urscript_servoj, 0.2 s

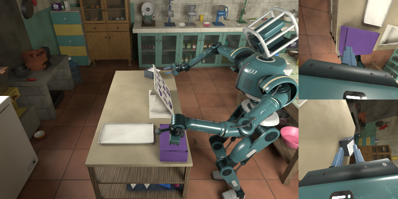R joints 74 81 -110 80 -17 -29 39, 518 -662 142, 79 -48 -37, 29 -24 93, 30. L joints 71 35 -48 48 79 -97 1, 608 308 203, 4 -38 -92, -14 -92 37, 0. Torso joints 424. Base. Camera 760 1074 980, -4 -83 -55, -100 6 -1
servoj([1.2843, 1.4209, -1.9198, 1.3976, -0.3053, -0.5057, 0.6831]) # right
rq_move(185) # right
servoj([1.2451, 0.6038, -0.8338, 0.8388, 1.3875, -1.6898, 0.0092]) # left
rq_move(255) # left
set_torso([0.424])
set_base([0.000, 0.000, 0.0000])

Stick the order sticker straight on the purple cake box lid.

servoj([1.2865, 1.4223, -1.9199, 1.4025, -0.3014, -0.5093, 0.6768]) # right
servoj([1.2454, 0.6037, -0.8335, 0.8339, 1.3881, -1.6895, 0.0048]) # left
set_base([-0.004, -0.031, 0.0123])
